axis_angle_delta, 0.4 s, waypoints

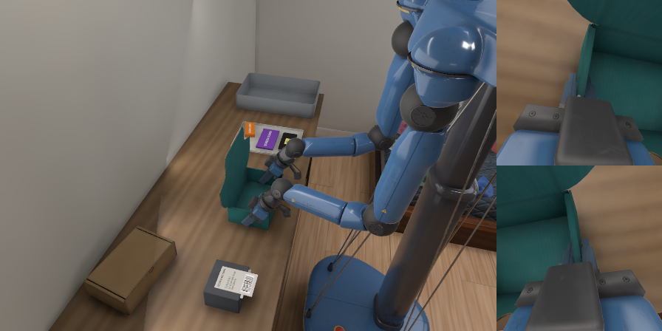R 504 -130 35, 54 -3 -84, -1 -100 3, 14. L 511 105 27, 54 -1 -84, -2 -100 1, 14. Base. Camera 277 969 1004, 20 -75 -63, -96 -26 1

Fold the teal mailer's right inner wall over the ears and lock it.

right position: 0.2 -0.1 -0.9; rotation: -0.86 -0.51 0.00 1.0; gripper: 1.0
left position: 0.0 0.1 -0.6; rotation: 0.26 -0.83 0.50 0.7; gripper: 1.1
base: 0.0 0.0 0.0
